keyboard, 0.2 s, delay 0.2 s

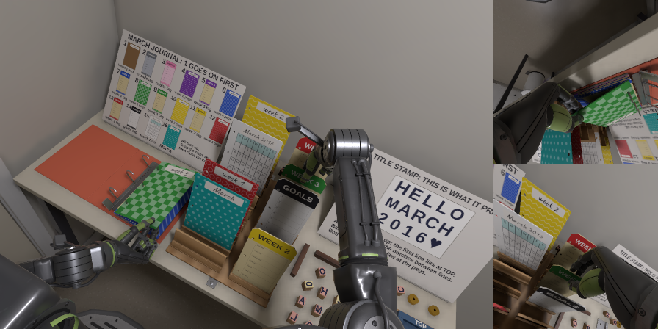R 258 581 458, -12 99 -6, 44 11 89, 8, tips 15 35 124, 24 58 125, 6 58 125, -10 40 66, -21 39 59. L -99 782 393, 52 1 86, -29 -94 19, 0, tips 15 -37 124, 24 -51 126, 6 -52 125, -10 -43 56, -22 -42 51. Base. Camera 824, 15 77 62, 98 -19 0

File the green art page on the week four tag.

R> x8 thumb 0 2 0 index 0 -3 0 middle 0 -1 0 L> a7 r19 s13 z35 thumb 0 5 1 index 0 -8 0 middle 0 -8 1 ring 0 0 3 little -1 1 3
